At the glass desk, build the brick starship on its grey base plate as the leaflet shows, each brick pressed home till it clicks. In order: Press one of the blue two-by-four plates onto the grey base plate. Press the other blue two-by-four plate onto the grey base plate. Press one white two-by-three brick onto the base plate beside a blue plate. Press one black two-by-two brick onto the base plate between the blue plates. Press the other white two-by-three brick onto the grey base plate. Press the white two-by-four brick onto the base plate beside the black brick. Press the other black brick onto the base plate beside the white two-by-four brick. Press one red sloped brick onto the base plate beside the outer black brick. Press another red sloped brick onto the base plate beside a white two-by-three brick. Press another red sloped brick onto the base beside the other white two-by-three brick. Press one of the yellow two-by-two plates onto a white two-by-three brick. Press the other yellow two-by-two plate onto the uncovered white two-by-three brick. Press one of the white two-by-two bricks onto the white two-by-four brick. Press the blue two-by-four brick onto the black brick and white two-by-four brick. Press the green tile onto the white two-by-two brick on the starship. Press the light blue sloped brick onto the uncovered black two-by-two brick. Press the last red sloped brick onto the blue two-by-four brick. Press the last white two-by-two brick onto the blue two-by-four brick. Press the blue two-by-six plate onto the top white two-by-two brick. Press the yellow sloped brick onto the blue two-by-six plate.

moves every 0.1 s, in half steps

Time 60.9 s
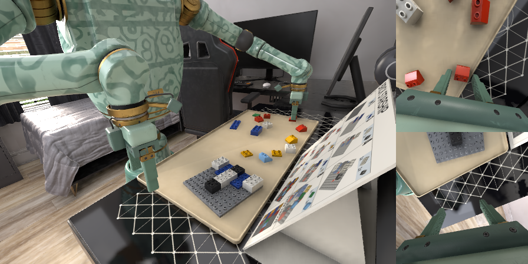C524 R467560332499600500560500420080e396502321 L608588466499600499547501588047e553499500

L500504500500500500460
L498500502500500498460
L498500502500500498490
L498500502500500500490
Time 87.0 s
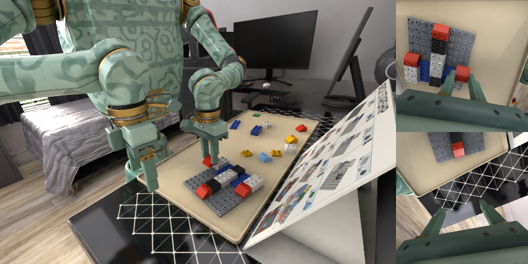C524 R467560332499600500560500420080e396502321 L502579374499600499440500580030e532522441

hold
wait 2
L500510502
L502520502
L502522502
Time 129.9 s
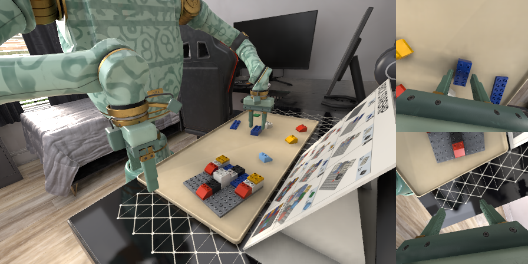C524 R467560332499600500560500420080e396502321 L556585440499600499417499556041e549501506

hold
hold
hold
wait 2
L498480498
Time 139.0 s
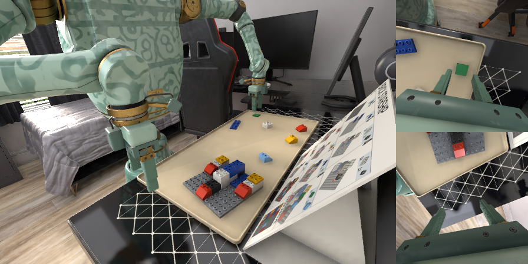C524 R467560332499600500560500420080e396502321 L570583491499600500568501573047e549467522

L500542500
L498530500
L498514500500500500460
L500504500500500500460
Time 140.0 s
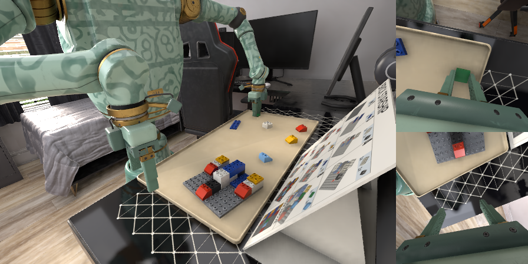C524 R467560332499600500560500420080e396502321 L570590491499600500568500573030e549473521

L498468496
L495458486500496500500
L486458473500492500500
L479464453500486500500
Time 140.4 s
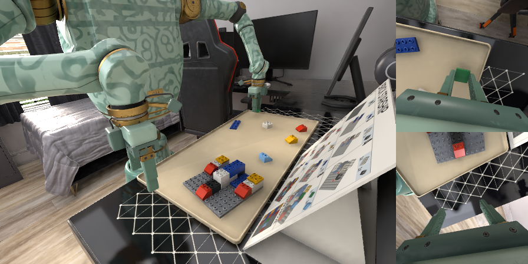C524 R467560332499600500560500420080e396502321 L568582488499600500566500575031e549467522

L470470436500480500500
L461476418500476500500
L458480406500472500500
L456486401500470500500
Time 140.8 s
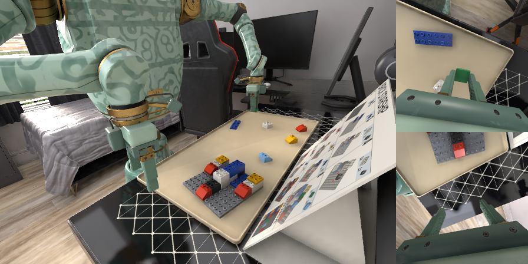C524 R467560332499600500560500420080e396502321 L561577471500600500552500586030e549470521

L456488401500470500500
L454490401498470500500
L454490401498470502500
L454492401500470502500
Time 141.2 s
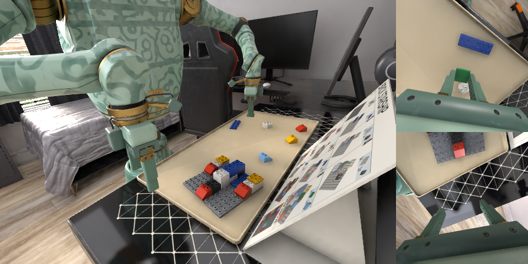C524 R467560332499600500560500420080e396502321 L551574449499600500531500595030e551487514

L454494401500470500500
L454496401500470500500
L456496401500470500500
L454496403500470500500
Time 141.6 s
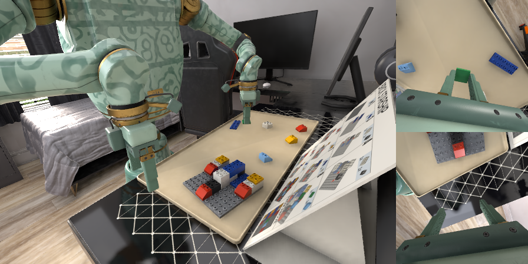C524 R467560332499600500560500420080e396502321 L541573428498600500509500600030e551504498

L454498403500470498500
L454498401500470500500
L454498401500470500500
L454498403498470500500
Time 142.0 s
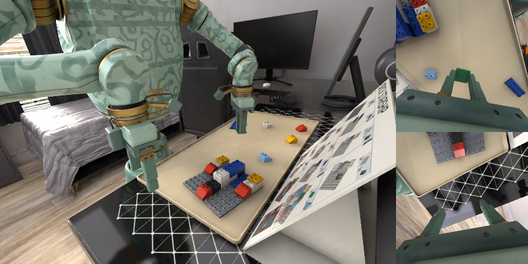C524 R467560332499600500560500420080e396502321 L531573406499600501487499599030e549515476

L454500403498470500500
L456500403500470500500
L456500401500470498500
L454502403498470498500
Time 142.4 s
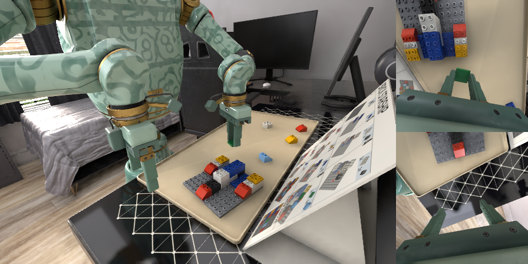C524 R467560332499600500560500420080e396502321 L521573385499600501465499594030e542519453

L454502403498472500500
L458504408498474500500
L463504418498474500500
L470504436498480500500
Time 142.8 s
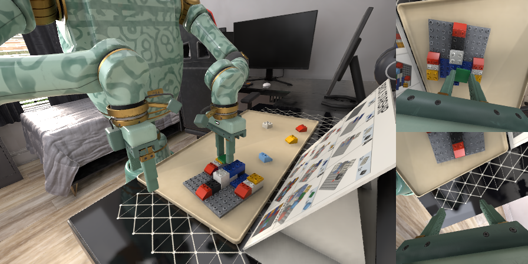C524 R467560332499600500560500420080e396502321 L512574365499600501446499584030e531518434

L479504455498486500500
L490504475498492500500
L495502490498496500500
hold
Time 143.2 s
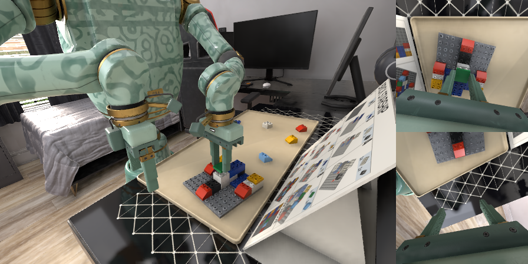C524 R467560332499600500560500420080e396502321 L509575358499600500440499580030e527517428

hold
hold
L500500500
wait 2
L498506502
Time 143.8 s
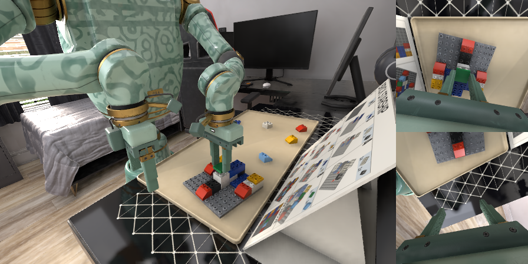C524 R467560332499600500560500420080e396502321 L509575358499600500440499580030e527517428

L498512502
L500514500
L502510500
L502504502
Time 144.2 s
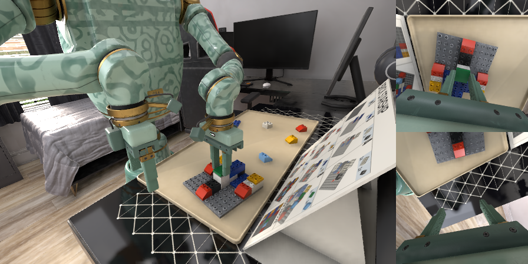C524 R467560332499600500560500420080e396502321 L509578358499600500440499580030e526518428

L504500504
L500500504
L496500500
L496500498
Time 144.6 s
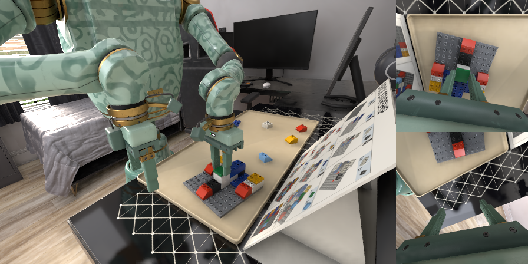C524 R467560332499600500560500420080e396502321 L509578358499600500440499580030e526518428

L498502496
L500510498
L500518502
L500522502
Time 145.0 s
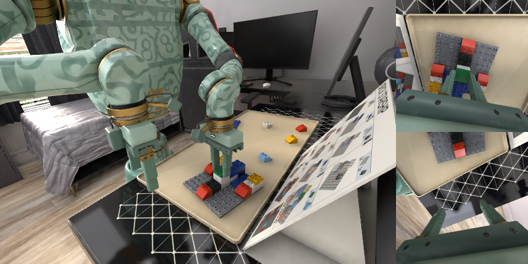C524 R467560332499600500560500420080e396502321 L509579358499600499440500580030e526518428

L500526502
L500528502
hold
hold
L500514502
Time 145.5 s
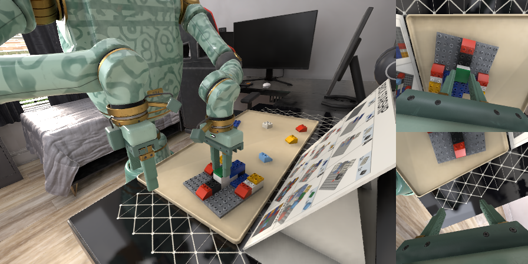C524 R467560332499600500560500420080e396502321 L509579358499600499441500580030e526518428

L500504502502500500511
L498500502
L498500502500500500500
L500496502
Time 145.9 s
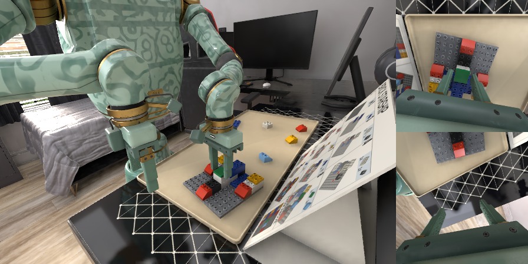C524 R467560332499600500560500420080e396502321 L508579358499600500441499580041e526518428

L502494502500498500500
L504490504500490500500
L508484507500480500500
L519482515500462500500
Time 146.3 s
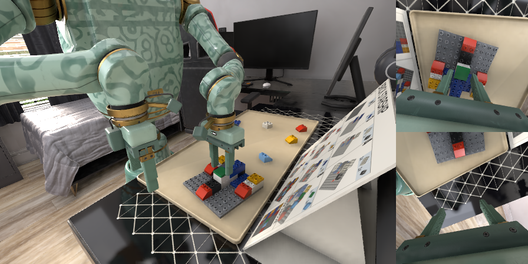C524 R467560332499600500560500420080e396502321 L510577359498600500435499576041e527518429

L527484520500446500506
L532486524500434500500
L536488528500428500500e516510531
L538492530500424500500
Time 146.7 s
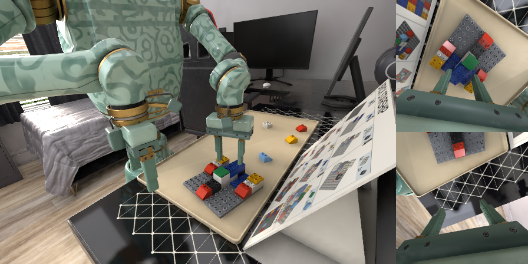C524 R467560332499600500560500420080e396502321 L517574364499600499407499537047e531519435

L538494528500424500500
L536498528500424500500
L536500528500424500500
L538502528500424500500
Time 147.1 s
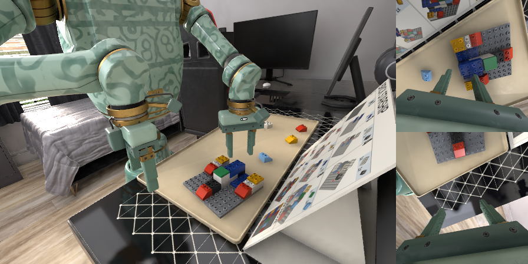C524 R467560332499600500560500420080e396502321 L525573370499600499402499480047e535521442

L538504528500424500500
L536506528500424500500
L536506528500426500500
L536508528500426500500
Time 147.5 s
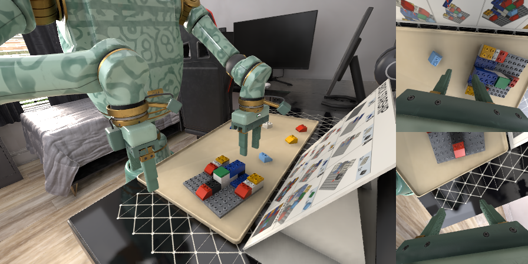C524 R467560332499600500560500420080e396502321 L533574376499600499428499430047e537522449

L538510528500424500500
L538512528500424500500
L538514530500424500500
L536512528500426500500
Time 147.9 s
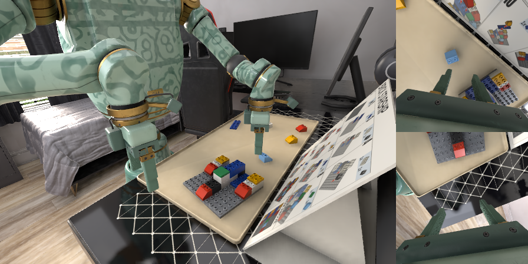C524 R467560332499600500560500420080e396502321 L541577382500600499478499402047e539523454

L534512528500428500500
L529508522500440500500
L521508517500456500500
L513506511500474498500
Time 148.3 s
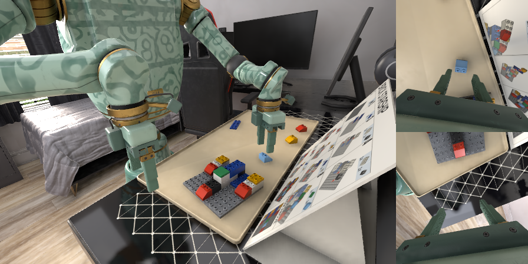C524 R467560332499600500560500420080e396502321 L548579386500600499523499403047e539523459

L506502506500488498500
hold
hold
hold
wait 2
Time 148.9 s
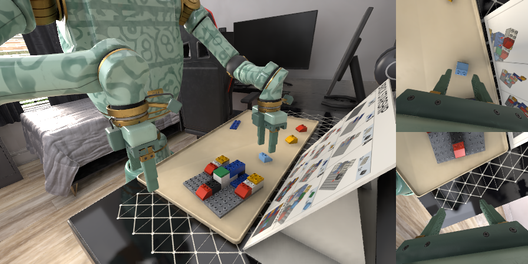C524 R467560332499600500560500420080e396502321 L549579387501600499528499404047e539523459

L498512500
L498526500
L498534500
L498532500
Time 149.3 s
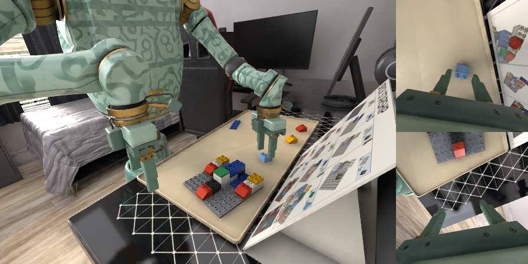C524 R467560332499600500560500420080e396502321 L549585387501600499528499404047e538525459

L498522502
L498512502500502500460
L500504500500502500460
L502500500500500500460
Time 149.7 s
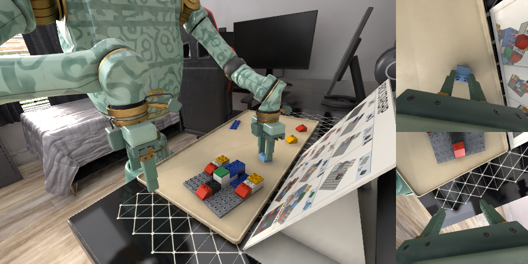C524 R467560332499600500560500420080e396502321 L549588387500600499527499404030e537525458

L502500500500500500490
L500500502500500500490
L500500502500500500490
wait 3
L498476500500502500500
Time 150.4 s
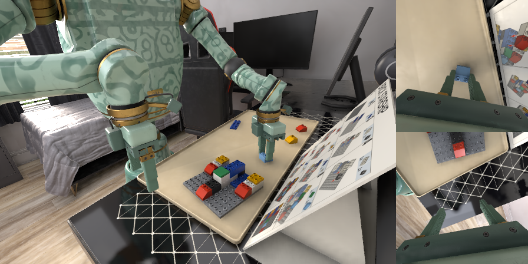C524 R467560332499600500560500420080e396502321 L549587387500600499527499404030e537525458

L494454496500510500500
L485450487500526500500
L475458482500544500500
L464462474500560502500
